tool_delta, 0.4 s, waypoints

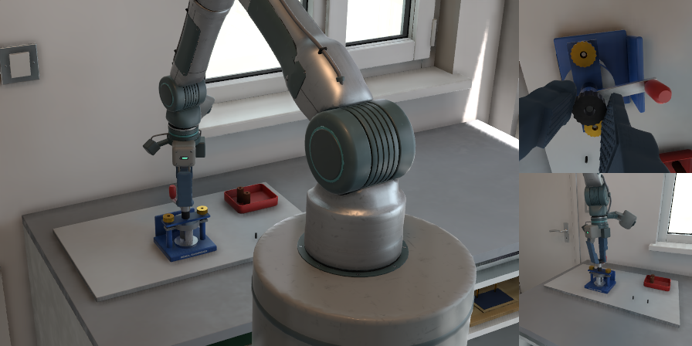R -151 837 1659, -1 100 9, -8 -9 99, 26. Base. Camera 977, 1 43 90, 100 -1 0

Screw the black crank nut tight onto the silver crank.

R491498500499492579510 B500500500
